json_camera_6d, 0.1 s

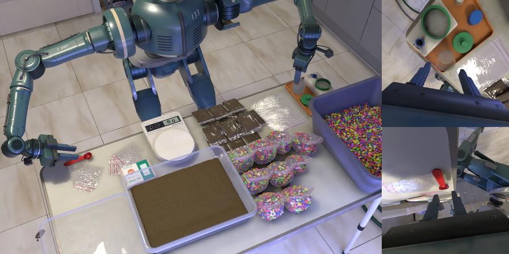R -417 92 1495, 76 13 63, -39 -69 61, 30. L 437 -208 1679, 2 65 76, -52 66 -54, 68. Base. Camera 1233, -2 -65 -76
{"right": {"position": [-0.417, 0.092, 1.495], "rotation": [-0.515, 0.711, 0.479, -0.387, -0.692, 0.610], "gripper": 0.030}, "left": {"position": [0.437, -0.208, 1.679], "rotation": [0.851, 0.389, -0.353, -0.525, 0.655, -0.543], "gripper": 0.068}, "base": [0.000, 0.000, 0.000]}

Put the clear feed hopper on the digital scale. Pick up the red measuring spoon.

{"right": {"position": [-0.417, 0.092, 1.495], "rotation": [-0.516, 0.713, 0.475, -0.390, -0.689, 0.611], "gripper": 0.030}, "left": {"position": [0.437, -0.208, 1.679], "rotation": [0.851, 0.389, -0.353, -0.525, 0.655, -0.543], "gripper": 0.068}, "base": [0.000, 0.000, 0.000]}
